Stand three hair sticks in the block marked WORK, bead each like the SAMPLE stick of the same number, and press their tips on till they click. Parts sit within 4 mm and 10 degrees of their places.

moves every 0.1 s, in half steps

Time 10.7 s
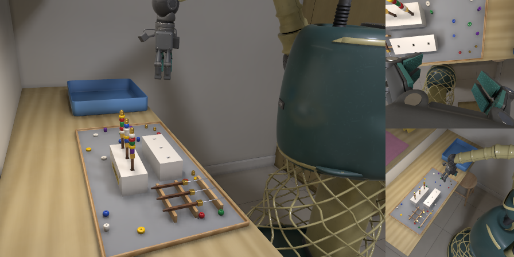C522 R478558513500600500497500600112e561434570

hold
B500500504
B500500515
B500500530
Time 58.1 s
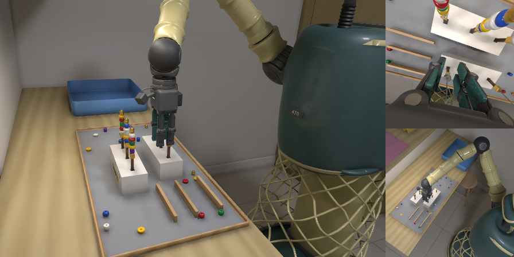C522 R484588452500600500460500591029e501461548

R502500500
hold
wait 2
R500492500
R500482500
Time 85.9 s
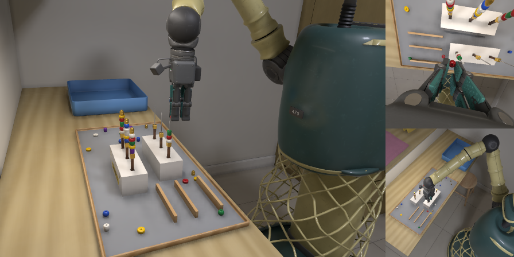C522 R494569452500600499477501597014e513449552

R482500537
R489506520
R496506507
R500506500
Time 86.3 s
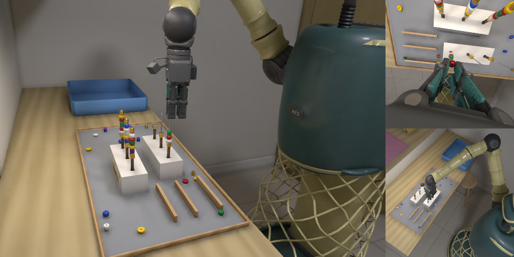C522 R492570455500600500477500597014e512450557

R500506500
R500502498
hold
hold
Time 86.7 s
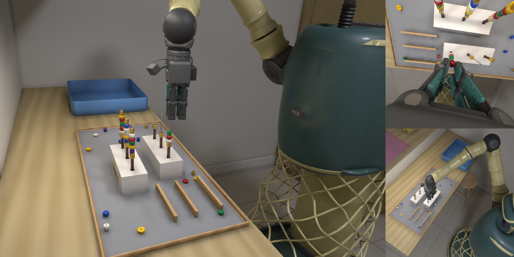C522 R492570455500600500477500597014e512450556

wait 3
R502502499
R503506497
R502508499
R500508500
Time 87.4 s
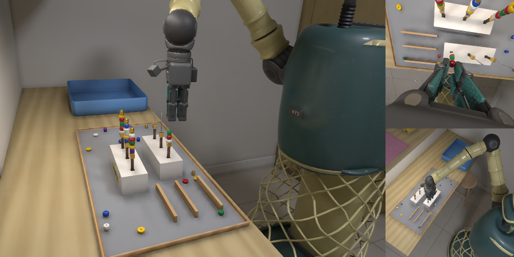C522 R492571455500600500477500597014e512450555

R500506500
R500506500
R500508498
R500510498
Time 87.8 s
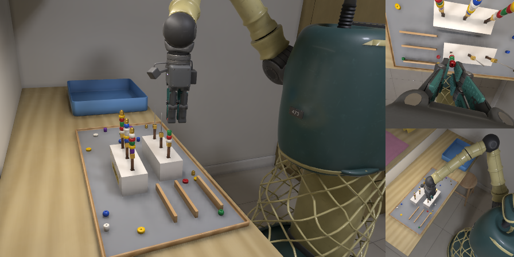C522 R492573455500600500477500597014e511450554

R502510500
R502510500
R500510500
R500510500
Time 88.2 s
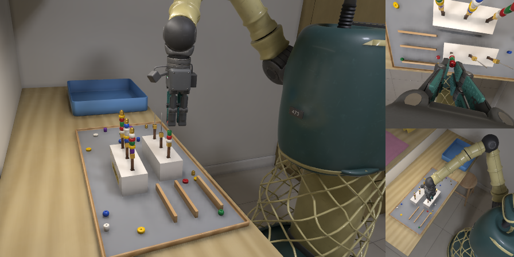C522 R492575455500600500477500597014e511451553

R500510500
R500510500
R500510500
R500510500
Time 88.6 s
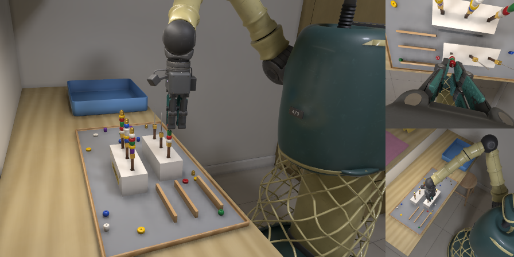C522 R492578455500600500477500597014e510451552

R502510500
R502506500500500500515
R500502498
hold
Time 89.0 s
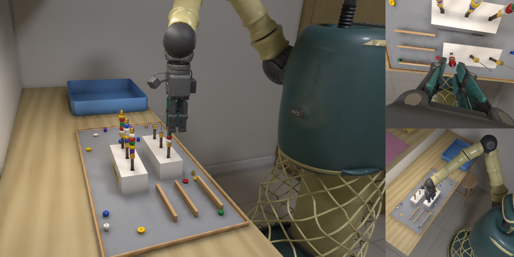C522 R492579455500600500477500597029e510452551

R500500500
Re495504505
hold
hold
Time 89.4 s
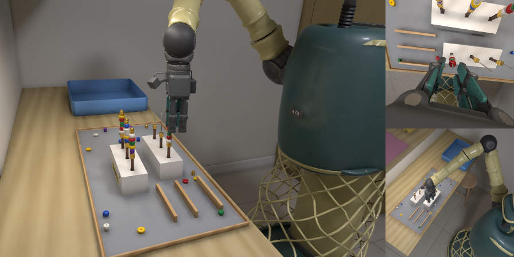C522 R492579455500600500477500597029e509452552

R500492498
R500480498500500500508
R500458498
R498442491500498500500
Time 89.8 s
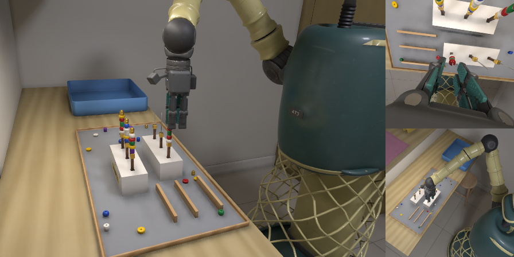C522 R492575455500600500477500597029e511451554

R491448463e502500490
R481472429500496500500e489516454
R477512414500494500500e478528424
R477542414500494500500e473538413
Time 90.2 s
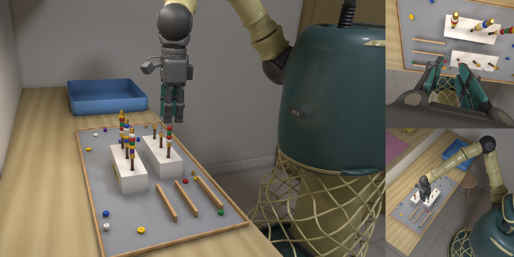C522 R489569442500600500474500596037e510453546

R476558415500494500500e471546410
R476562417500492500500e473552413
R478564416500492502500e477556414
R481562415498494501500
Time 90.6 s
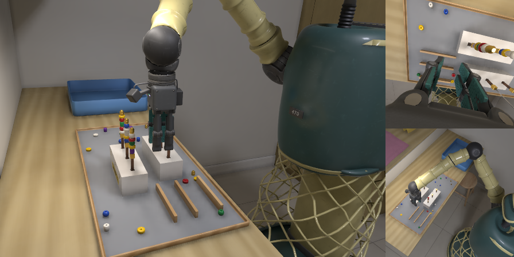C522 R484579427501600501469499595037e504464527

R480562416498494501500
R478562418498494501500
R478564418498494501500
R478562418500492502500e486574424
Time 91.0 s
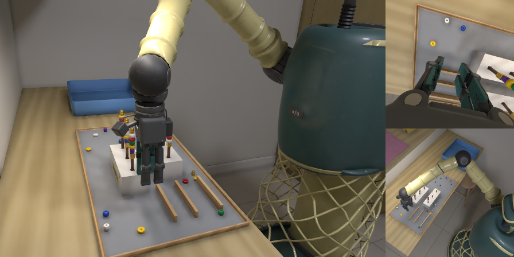C522 R479594407500600500465500594037e501477509

R481558423500494502500
R482552431498494501500
R487540447
R489530462498498501500
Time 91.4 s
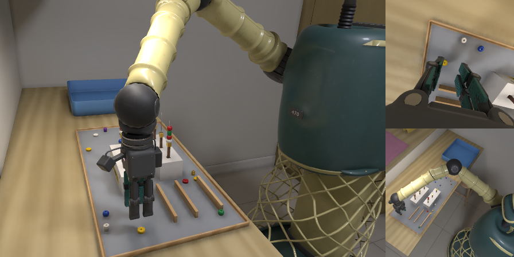C522 R475605392500600501461500592037e499491496

R494518476
R497510487500498502500
hold
hold
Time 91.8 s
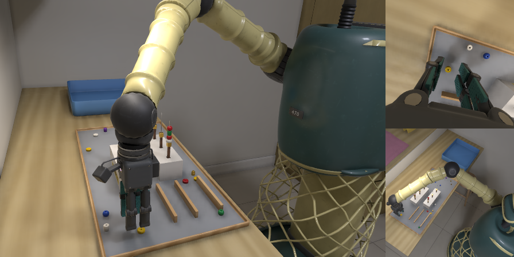C522 R474608389500600500460500592037e500495492

hold
hold
R500500500
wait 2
R500504500500500500492
R500512500
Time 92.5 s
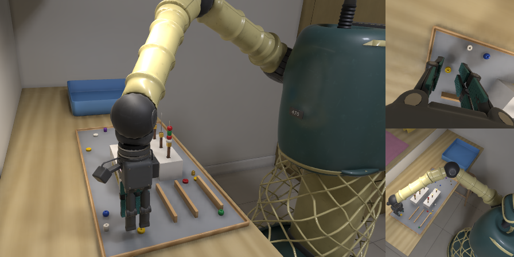C522 R474608389500600500460500592032e500495492

R500524500
R500532500
R500530500
R500524500e490518499
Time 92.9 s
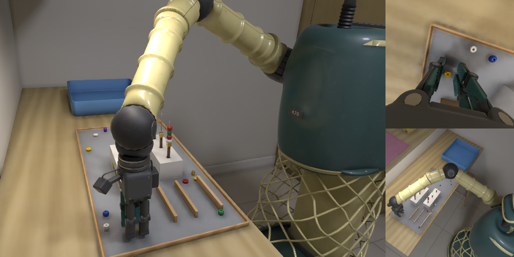C522 R474614389500600500460500592029e499498491

R500516500e491514502
R500510500e496506499
R500502500
hold
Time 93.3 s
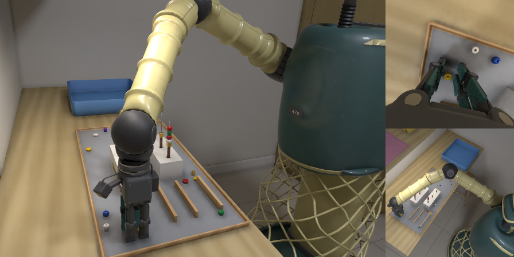C522 R474616389500600500460500592029e498500491

R500500500500500500471
hold
hold
hold
hold
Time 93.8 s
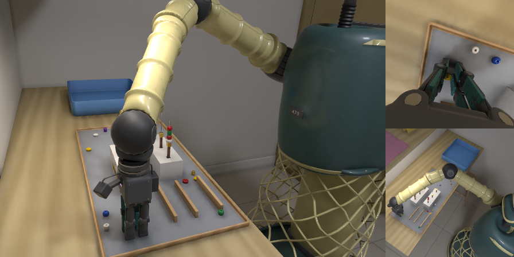C522 R474616388500600500460500592016e498500491

hold
R500490500
R501480504
R504460517
R506442533
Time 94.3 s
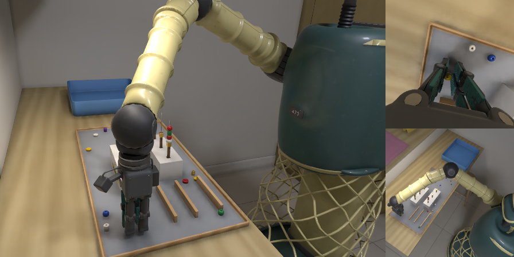C522 R474612390499600500460500592016e498496493

R510434556
R514434576500500498500e497432576
R513436586e497432584
R513434588e501434585
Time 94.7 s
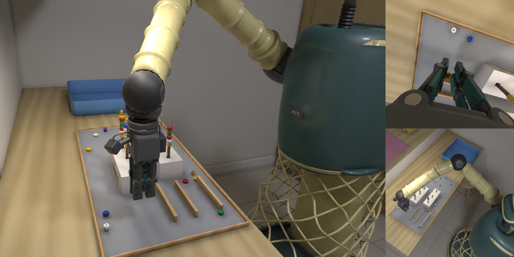C522 R476600402499600499460500592016e499481508

R515434586e505436584
R517434587e509440585
R515436586e511444587
R513436586e512448590
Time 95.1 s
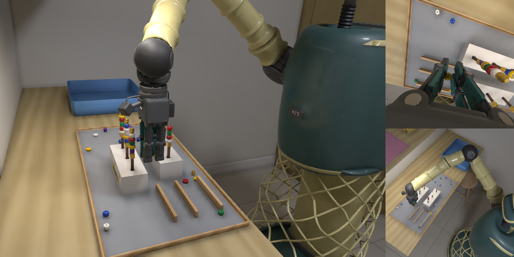C522 R480584423499600499460501591016e501467527

R513436588e515452593
R514438588e517456593
R515448584e517464587
R513462580
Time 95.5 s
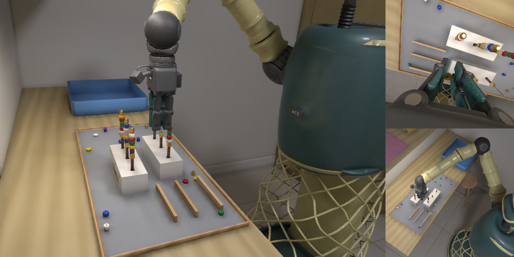C522 R483571442499600499460501592016e505457547

R510484565
R508500548
R504510526
R499510510
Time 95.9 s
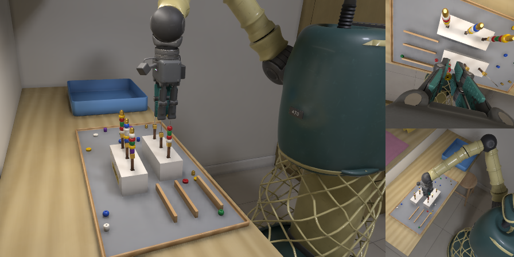C522 R485570453500600500460500591016e506455556

R500506502
R500504500
hold
R500500498
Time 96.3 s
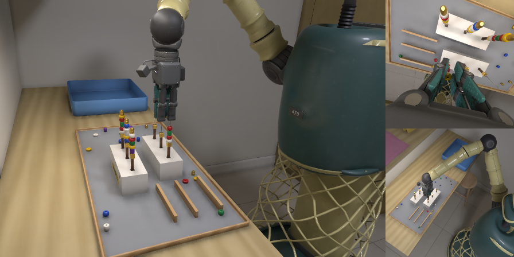C522 R484571453500600500460500591016e506455556

hold
R502500499
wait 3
R500500498
R500502498
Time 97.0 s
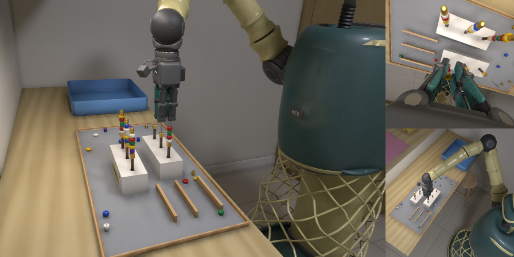C522 R485571453500600500460500591016e506455556

R500504498
R500506498
R500506498
R500506500
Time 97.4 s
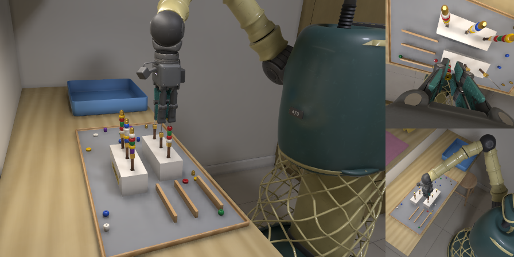C522 R485572452500600500460500591016e506455555

R502506500
R502508500
R500510500e492506500
R500510500
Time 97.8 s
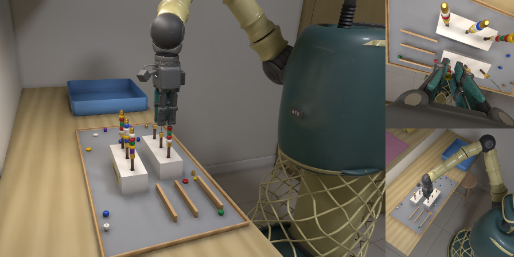C522 R485574452500600500460500591016e505456554

R500510500
R502510500
R502508500500500500513
R500504500
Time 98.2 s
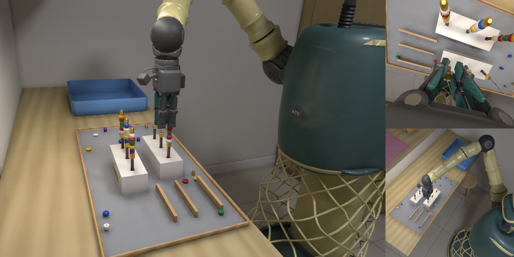C522 R485576453500600500460500591022e504457554

hold
hold
hold
hold
R500492500
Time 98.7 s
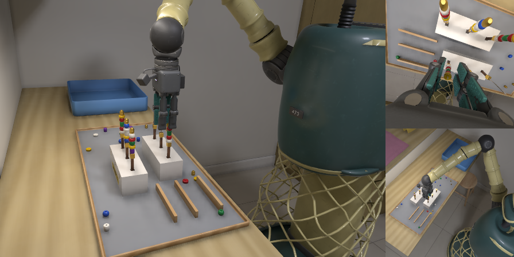C522 R485576453500600500460500591029e504457554

R500482502500500500505
R491464510
R477454525e504494542
R454472550e493506560
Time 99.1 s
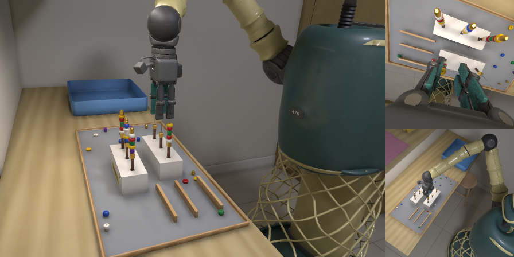C522 R481568456500600500460500591034e506455559

R437504570e481518565
R431534575e474526560
R434552572e471530548
R437560568e473534543
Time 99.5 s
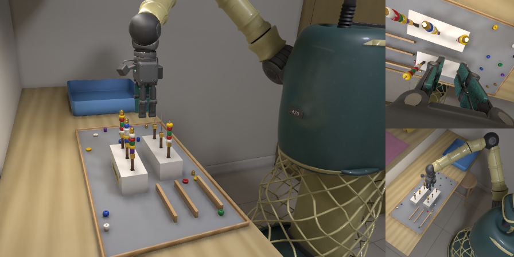C522 R466577472500600500460500591034e500461572

R437562568e473536541
R438562571e473536541
R438562571e474536539
R439564569e474538537
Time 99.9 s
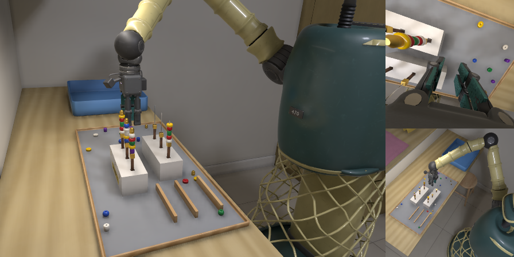C522 R453590488500600500460500591034e494469581

R440564563e475542533
R445562560e476540529
R451558555e479536526
R461546546e485530519
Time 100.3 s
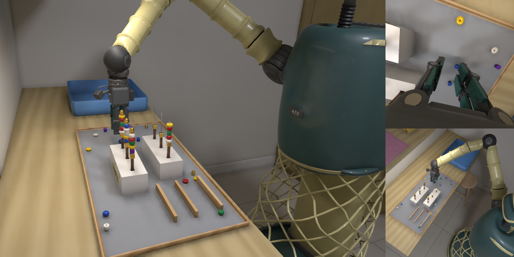C522 R441603500501600500460500591034e489478588

R471534532e488522514
R483520518
R492510508
hold
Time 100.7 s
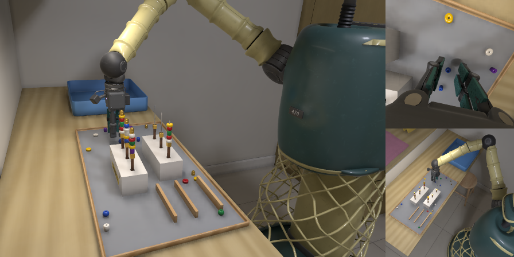C522 R438608504500600500460500591034e487481590

R500498500
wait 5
R502498499
hold
hold
hold
R500506498500500500492
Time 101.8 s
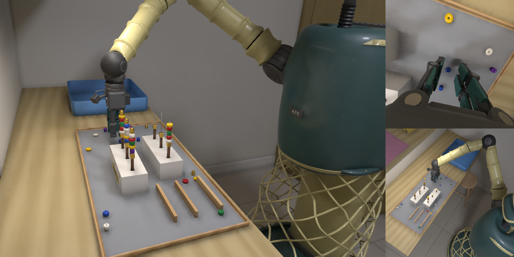C522 R438607504500600500460500591034e487481590

R502512499
R502522499
R502530499
R502530500
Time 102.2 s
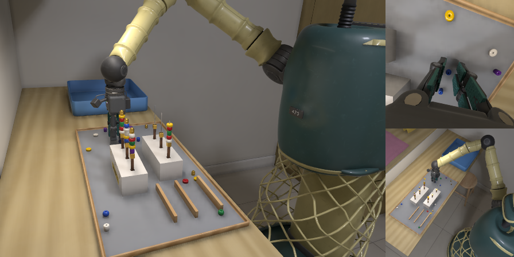C522 R438612504500600500460500591026e486483588

R500524500e493512496
R500514500e494512500
R500508500
hold
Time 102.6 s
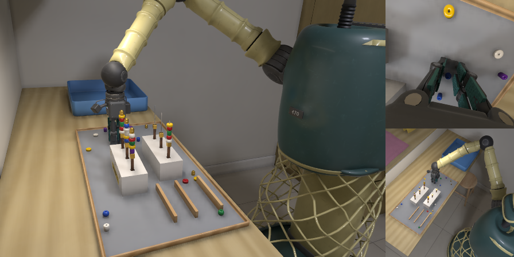C522 R438616504500600500460500592026e484485587

hold
R502500499500500500474
hold
hold
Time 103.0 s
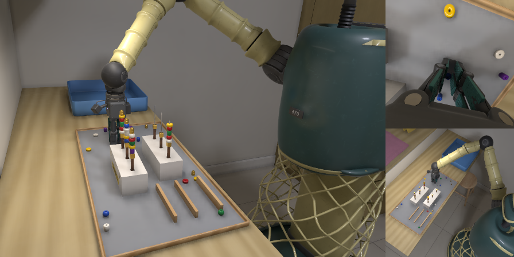C522 R438616504500600500460500592014e484485587

R500498500
hold
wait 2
R500492498
R503478497
